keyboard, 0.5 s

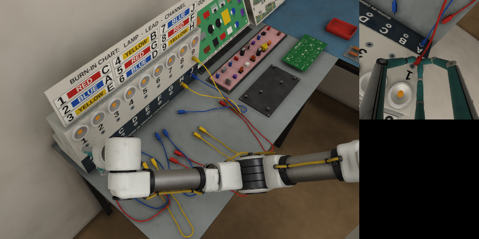R -258 801 429, -47 79 40, -65 0 -76, 7, tips 0 -14 199, 4 6 197, -4 6 198. Base. Camera 957, 1 82 58, 100 -1 0

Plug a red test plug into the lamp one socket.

> a3 w2 z4 thumb 0 1 -1 index -1 -1 -1 middle 2 -2 -2
